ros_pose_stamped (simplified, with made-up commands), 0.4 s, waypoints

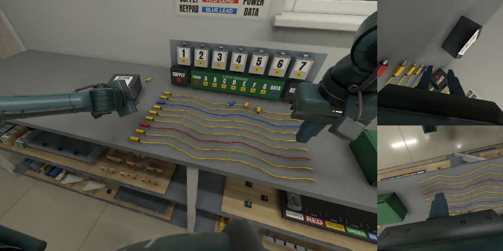R 420 -149 179, 19 1 -98, -1 100 0, 0. L 591 363 83, 85 15 -51, 40 46 79, 36. Base. Head 15 43. Camera 110 21 447, 71 19 -68, 26 -97 0
right_pose: {position: {x: 0.4197, y: -0.1493, z: 0.1787}, orientation: {x: -0.005, y: 0.996, z: 0.002, w: 0.094}}
right_gripper: {position: 0.0000}
left_pose: {position: {x: 0.5906, y: 0.3625, z: 0.0832}, orientation: {x: 0.419, y: 0.761, z: 0.309, w: 0.387}}
left_gripper: {position: 0.0362}
base: {forward: 0.0000, left: 0.0000, turn_left: 0.000}
head: {pan: 0.259, tilt: 0.746}

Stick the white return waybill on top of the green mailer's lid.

right_pose: {position: {x: 0.4199, y: -0.1494, z: 0.1785}, orientation: {x: -0.005, y: 0.996, z: 0.002, w: 0.094}}
left_pose: {position: {x: 0.6011, y: 0.4387, z: 0.0800}, orientation: {x: 0.485, y: 0.607, z: 0.484, w: 0.402}}
base: {forward: 0.0000, left: -0.0001, turn_left: 0.000}
